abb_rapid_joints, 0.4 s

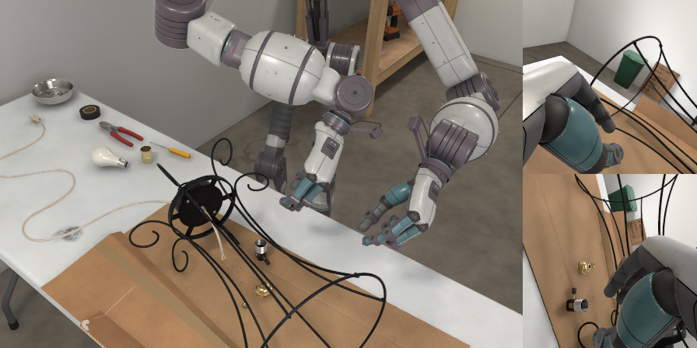R joints 102 -2 -104 88 -141 100 -110, 672 190 907, 9 -55 -83, 98 19 -2, 46, tips 22 25 153, 30 91 154, 6 91 154. L joints 31 41 0 101 54 -48 53, 774 381 947, 39 -70 -60, -88 -48 0, 7, tips 22 -39 153, 24 -77 155, 8 -54 93. Torso joints 494. Camera 1541 467 1667, -73 -30 -61, -38 92 0
T_ROB_R: MoveAbsJ [101.7,-2.4,-103.8,87.6,-140.6,100.3,-109.6], vmax, fine, tool0;
T_ROB_R: g_MoveTo 46.3;
T_ROB_R: Set_thumb [21.5,24.6,153.3];
T_ROB_R: Set_index [29.7,91.2,154.3];
T_ROB_R: Set_middle [5.9,91.4,154.4];
T_ROB_L: MoveAbsJ [31.4,40.9,-0.4,100.9,54.5,-47.9,52.8], vmax, fine, tool0;
T_ROB_L: g_MoveTo 6.7;
T_ROB_L: Set_thumb [21.6,-38.8,153.0];
T_ROB_L: Set_index [23.9,-77.5,154.8];
T_ROB_L: Set_middle [8.5,-54.3,92.7];
Set_torso [494.2];

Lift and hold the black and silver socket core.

T_ROB_R: MoveAbsJ [94.2,-5.6,-103.4,79.3,-149.7,102.1,-115.3], vmax, fine, tool0;
T_ROB_R: g_MoveTo 46.0;
T_ROB_R: Set_thumb [21.6,24.8,153.3];
T_ROB_R: Set_index [29.6,91.3,154.3];
T_ROB_R: Set_middle [5.9,91.3,154.5];
T_ROB_L: MoveAbsJ [29.2,35.3,0.2,96.4,55.4,-40.3,52.0], vmax, fine, tool0;
T_ROB_L: Set_thumb [21.7,-39.0,152.3];
T_ROB_L: Set_index [23.9,-77.8,154.9];
T_ROB_L: Set_middle [8.4,-54.9,93.3];
